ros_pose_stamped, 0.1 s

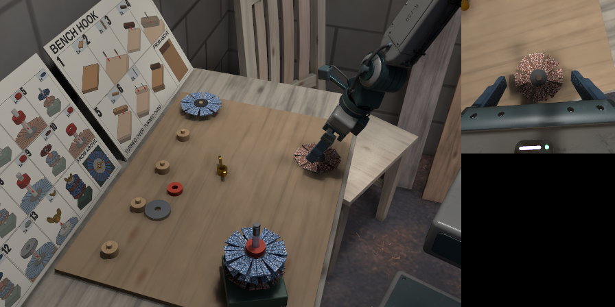R 444 119 64, 42 5 -91, 11 -99 0, 110. Base. Camera 118 955 767, 43 -63 -65, -82 -57 1
pose: {position: {x: 0.4444, y: 0.1190, z: 0.0637}, orientation: {x: -0.975, y: -0.056, z: -0.215, w: 0.011}}
gripper: {position: 0.1100}
base: {forward: 0.0000, left: 0.0000, turn_left: 0.000}

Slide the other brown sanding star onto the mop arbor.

pose: {position: {x: 0.4505, y: 0.1198, z: 0.0433}, orientation: {x: -0.975, y: -0.056, z: -0.215, w: 0.012}}
base: {forward: -0.0001, left: 0.0000, turn_left: 0.000}
